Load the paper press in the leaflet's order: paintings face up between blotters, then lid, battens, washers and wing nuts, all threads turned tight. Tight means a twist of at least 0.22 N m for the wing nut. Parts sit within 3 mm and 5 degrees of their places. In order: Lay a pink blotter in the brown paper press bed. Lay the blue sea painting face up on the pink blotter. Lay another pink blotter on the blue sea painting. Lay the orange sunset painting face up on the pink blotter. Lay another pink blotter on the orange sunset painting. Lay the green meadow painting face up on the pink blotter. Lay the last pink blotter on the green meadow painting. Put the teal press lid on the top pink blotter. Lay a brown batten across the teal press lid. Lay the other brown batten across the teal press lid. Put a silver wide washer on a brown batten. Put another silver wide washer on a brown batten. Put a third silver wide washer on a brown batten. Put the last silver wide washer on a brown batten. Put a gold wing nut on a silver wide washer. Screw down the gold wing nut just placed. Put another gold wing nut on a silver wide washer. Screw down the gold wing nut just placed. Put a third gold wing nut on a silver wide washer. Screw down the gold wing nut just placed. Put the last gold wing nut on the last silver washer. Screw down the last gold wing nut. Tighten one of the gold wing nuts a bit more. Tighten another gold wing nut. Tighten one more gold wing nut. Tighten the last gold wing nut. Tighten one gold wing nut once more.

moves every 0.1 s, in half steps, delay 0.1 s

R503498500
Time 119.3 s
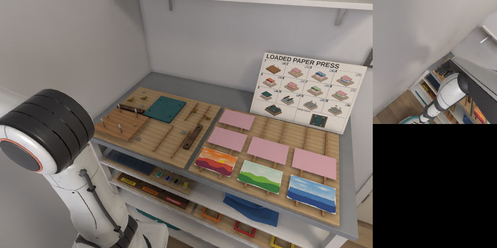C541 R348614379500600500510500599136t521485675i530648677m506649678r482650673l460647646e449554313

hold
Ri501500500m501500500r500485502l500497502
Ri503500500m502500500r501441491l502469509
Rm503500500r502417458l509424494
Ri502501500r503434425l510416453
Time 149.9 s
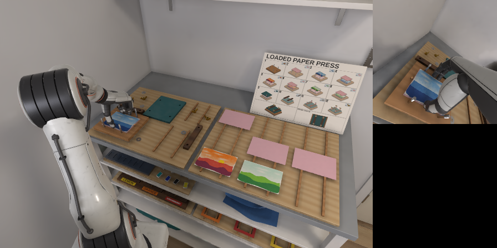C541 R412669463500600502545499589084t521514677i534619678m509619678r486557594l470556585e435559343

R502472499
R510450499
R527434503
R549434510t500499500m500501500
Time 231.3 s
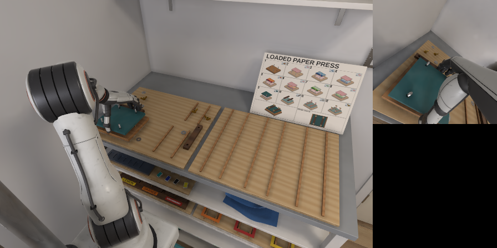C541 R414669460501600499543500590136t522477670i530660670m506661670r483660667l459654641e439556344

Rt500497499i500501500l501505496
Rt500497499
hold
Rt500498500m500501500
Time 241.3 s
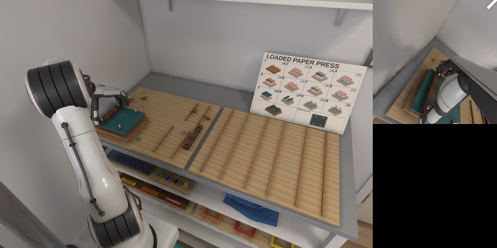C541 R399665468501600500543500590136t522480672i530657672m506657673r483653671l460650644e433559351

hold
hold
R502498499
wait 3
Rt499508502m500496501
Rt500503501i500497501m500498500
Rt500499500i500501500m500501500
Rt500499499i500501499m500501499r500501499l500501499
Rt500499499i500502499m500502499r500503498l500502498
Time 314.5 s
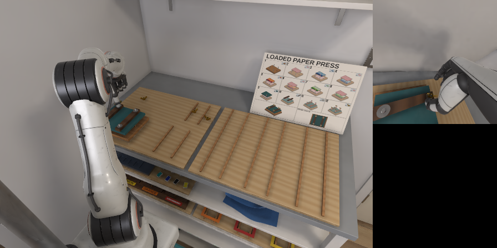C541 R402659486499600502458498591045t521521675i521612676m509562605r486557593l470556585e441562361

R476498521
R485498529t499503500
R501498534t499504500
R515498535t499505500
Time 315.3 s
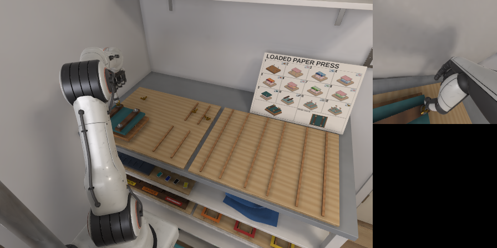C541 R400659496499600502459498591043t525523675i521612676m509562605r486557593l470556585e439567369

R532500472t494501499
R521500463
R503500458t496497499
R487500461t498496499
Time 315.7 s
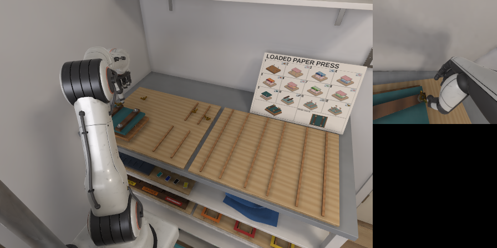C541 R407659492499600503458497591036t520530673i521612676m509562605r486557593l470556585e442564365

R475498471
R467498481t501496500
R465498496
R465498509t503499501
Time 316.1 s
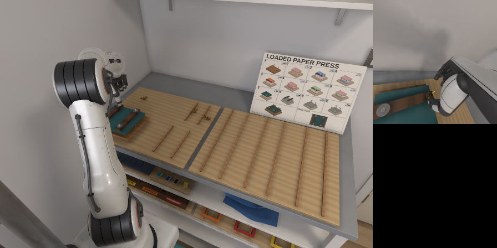C541 R402659486499600503458497591040t515526672i521612676m509562605r486557593l470556585e441562360

R473498524t503501501
R484496533t504503501
R499496535t504506500
R515496535t502507500
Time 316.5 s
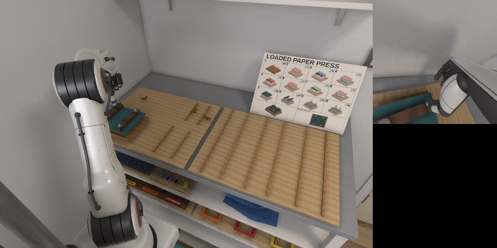C541 R396660490499600502458498591045t519521674i521612676m509562605r486557593l470556585e439565365

R528498526t498506499
R536498514t495505499
R538498498t496503499
R538498486t497500500
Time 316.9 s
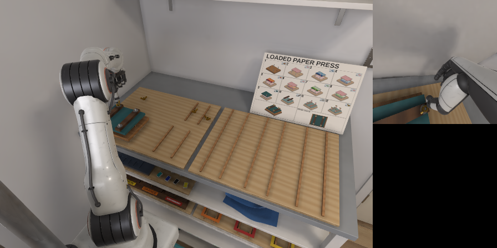C541 R401659496499600502458498591036t521529673i521612676m509562605r486557593l470556585e439567369

R529498472t497498501
R519498464t498496501
R503500460t498494501
R488500462t501494501
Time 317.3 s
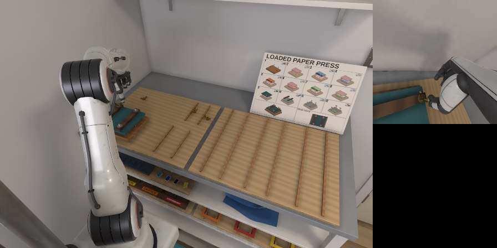C541 R407659492499600503458497591034t518532673i521612676m509562605r486557593l470556585e442564365

R474498470t501494500
R466498479t502495500
R464498495
R465498509
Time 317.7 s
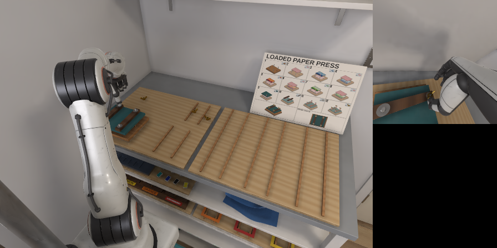C541 R402660486499600503458497591041t516525673i521612676m509562605r486557593l470556585e441562360

R473498524
R482496531t501504500
R499498535t500506500
R513498534t499507500
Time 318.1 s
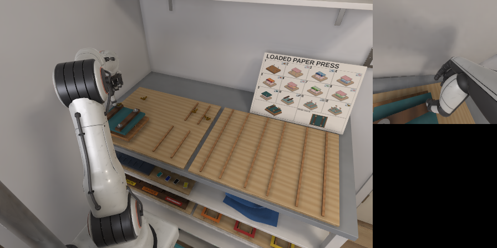C541 R396660490499600502458498591045t518520674i521612676m509562605r486557593l470556585e439565365

R528496526t500507500
R537496515
R541498501t499503499
R539500487t499500500
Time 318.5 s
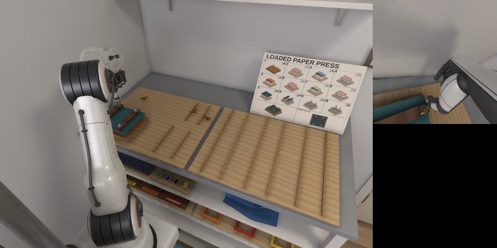C541 R400659496499600502458498591036t521529674i521612676m509562605r486557593l470556585e439567369

R530498474t497498500
R521498466t497496500
R506498461t497494500
R490500461t498493501
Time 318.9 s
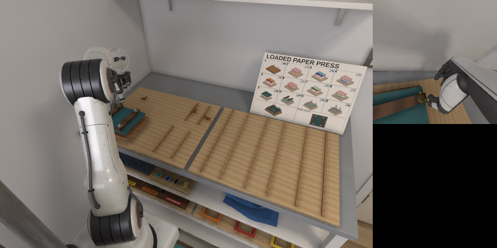C541 R407659493499600503458497591034t518532673i521612676m509562605r486557593l470556585e442564365

R475498469t499494501
R467498478t500495501
R464498495t502496501
R464500507
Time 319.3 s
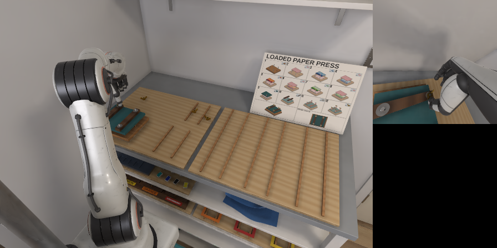C541 R403660486499600503458497591040t513525673i521612676m509562605r486557593l470556585e441562360

R472498519
R478496527t505504500
R489496520t506508500
R496496511t504512499
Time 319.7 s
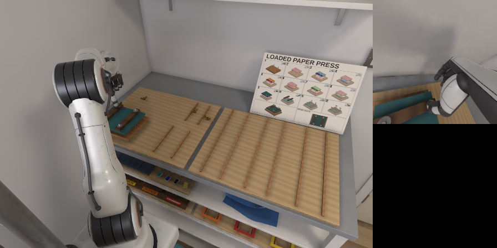C541 R397660490500600502458498591051t515515675i521612676m509562605r486557593l470556585e439564364

Rt502515499
Rt500517498
Rt499517498
Rt499515498
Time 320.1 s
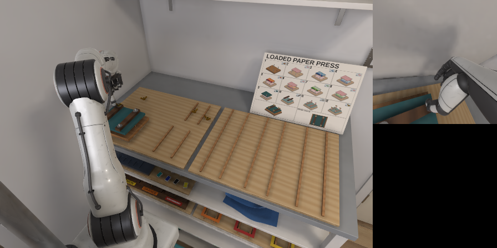C541 R396660490499600502458498591045t519521674i521612676m509562605r486557593l470556585e438565365

Rt499513498
R503496503t498510498
R504492502
R504482502t497501499
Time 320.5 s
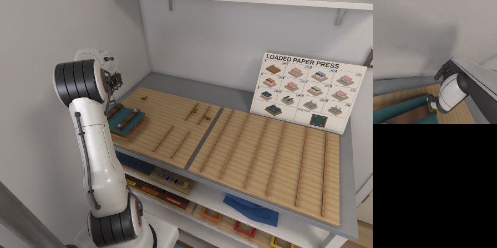C541 R395660491499600502458498591032t522534673i521612676m509562605r486557593l470556585e438565365

R506472500t498497500
R506466500t498496500
R510468505500502500500t502489503
R527476516500506500500t502489503
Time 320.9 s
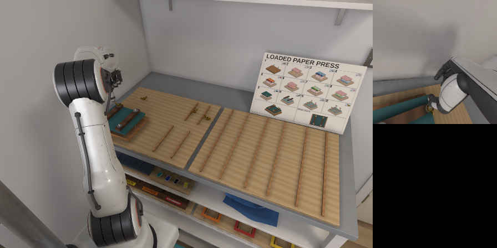C541 R396655491499600502458497591032t519533672i521612676m509562605r486557593l470556585e439564364

R544494526500512500500t502493500i500495492
R553516533500514500500t502502491i502490481
R558532537500514500500t502508481i502489482
R561540537500516500500t501507483i502490490
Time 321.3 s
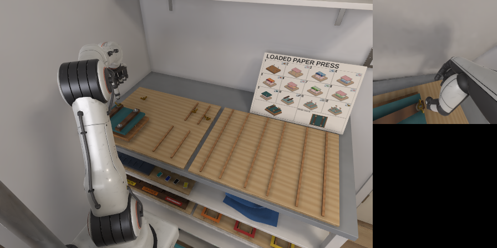C541 R404654497499600502465498594037t522525671i522605666m509562605r486557593l470556585e440566367

R560542535502516499500t501508491i501490498
R560542535502514499500t501510498i501495500
R558542537502516499500t499498501i500500499
R557542535502516499500t500498499i500499499m500500498r500500498l500500497
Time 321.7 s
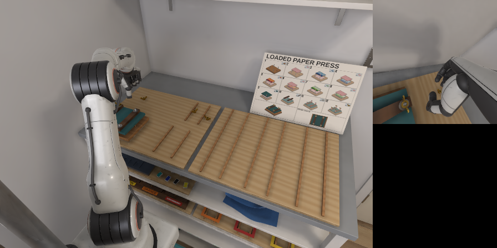C541 R417664505499600501476498597019t524537655i524593657m509562605r486557593l470556585e443570375

R555538532502514499500t500497499i500498500m499500501r500500501l500500499
R546532526503512500500t501505499r500500501
R537524521503510500500i500500501m500500501
R525514513502506499500t500506499i500498499m500500497r500500497l501500498
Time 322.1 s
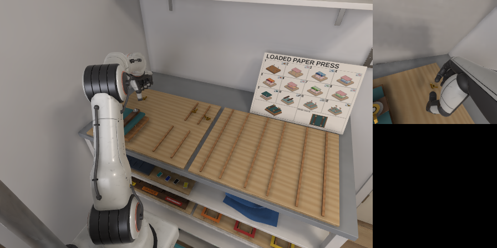C541 R429673513499600501487499599020t524536655i524592656m509561605r486557594l470556584e445575382

R515510508502504499500t500503500i500499500m500501500r500499500l500500501
R507502502t500500499i500498500r499500500l500500501
Rt500499500i500500501m500500502r500500502
Ri500499499m500500501
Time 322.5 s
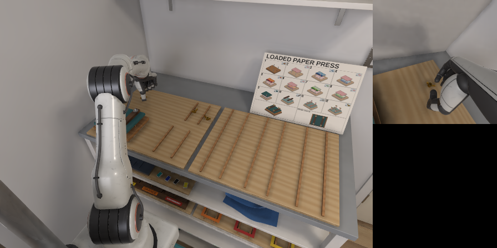C541 R433676516499600502490498599014t524541654i524591657m509562604r486557593l469555584e446577384

Rt501502501i500500499
hold
Rt500501500
Ri500500501
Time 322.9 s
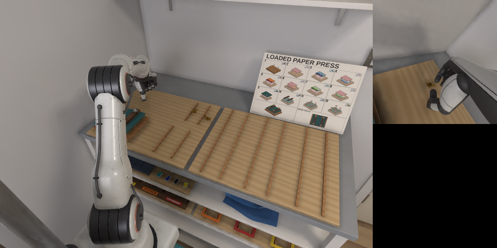C541 R433675516500600502490498599014t524542654i525592657m509562605r486557594l469555584e446577384

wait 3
R495506507
R489516515500498500500
R489524512
R492522507502498499500
R497518503
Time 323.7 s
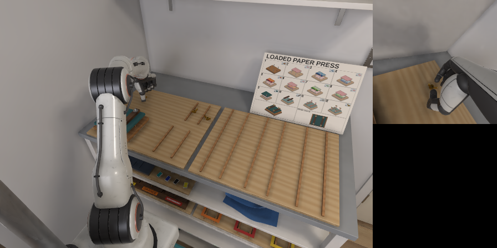C541 R431679518500600502489498599014t524542654i525592657m509562605r486557594l469555584e445580387

R499516498
R500510497
hold
hold
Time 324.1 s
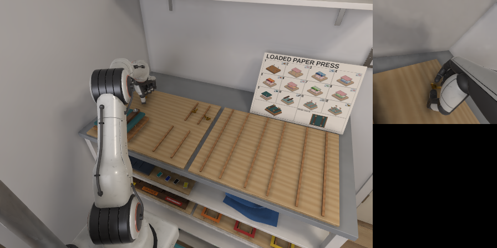C541 R430683519500600502489498599014t524542654i525592657m509562605r486557594l469555584e445582388

Rt500503500i500497500
Rt500505500i500495500
Ri500495500
Rt500503500i501494499
Ri501494499
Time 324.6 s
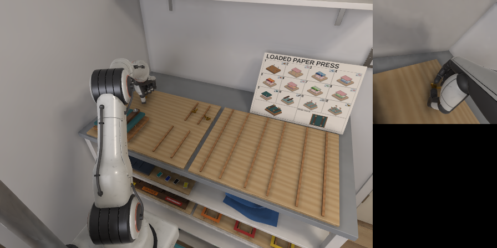C541 R430683519500600502489498599008t524546654i525588657m509562605r486557594l469555584e445582388

Rt500502500i501495500
Rt500503500i500495500
Rt500503500i500495500
Rt500500499i500499499
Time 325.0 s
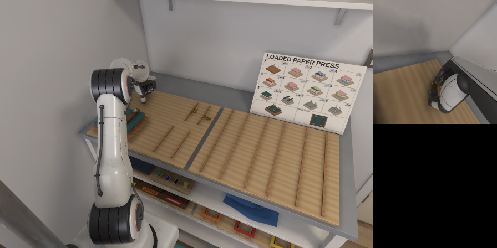C541 R430683519500600502489498599003t524548655i526583657m509562605r486557594l469555584e445582388

Rt501502498i501498498m500500498r500500498l501500499
Rt501504497i501496497m500500495r500500496l501501496
Rt501505498i501495498r500500496
Rm500500495r500500496l501501496
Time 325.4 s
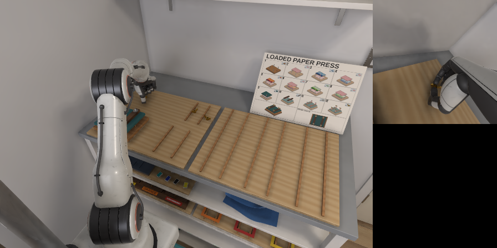C541 R430683519500600502489498599002t524549654i526581656m509562603r486557592l470556583e445582388

Rt501505499m500500496r500500496l501501497
Ri500495499m500500496r500500496l501501497
Rt500506498i500495498m500500496r500501496l500501497
Ri501494498m500500496r500501496l500500497
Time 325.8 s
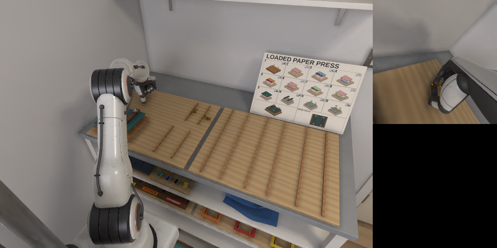C541 R430683519500600502489498599001t524549654i526581656m509562597r486557587l470557578e445582388

Rt501506498m500500496r499501496l500501497
R500492497m500501496r499501496l500501497
R500484497
R500470497m500502498r500502498l500501498
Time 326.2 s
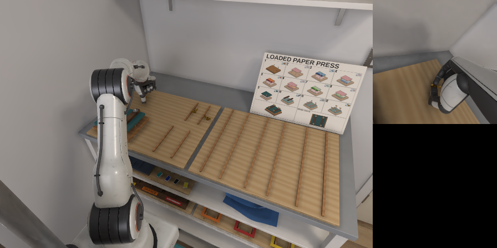C541 R430683519500600502489498599001t524549654i526580657m509562591r486558582l470559574e445581388

R500456497
R498436491
R493418482r499502499
R482414468500498500500
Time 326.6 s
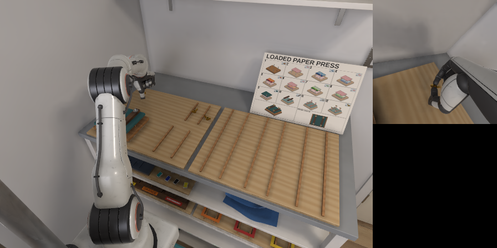C541 R430674518500600502489498599002t524549654i526580657m509564589r486560580l469560572e445579385

R472422450498496501500
R464444431498496501500
R456468419499494498500
R449488412499494498500
